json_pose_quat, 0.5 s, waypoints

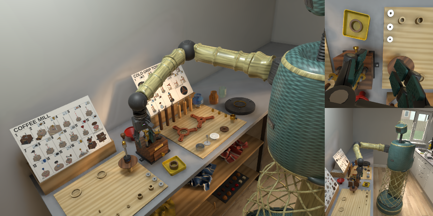R 757 -137 201, 0 -1 -100, 90 44 0, 61. Base. Camera 585 813 968, 6 -85 -52, -99 0 -11
{"arm": {"position": [0.757, -0.137, 0.201], "rotation": [0.002, 0.528, 0.849, -0.003], "gripper": 0.061}, "base": [0.000, 0.000, 0.000]}

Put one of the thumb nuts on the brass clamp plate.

{"arm": {"position": [0.762, -0.077, 0.106], "rotation": [0.003, 0.423, 0.906, -0.002]}}
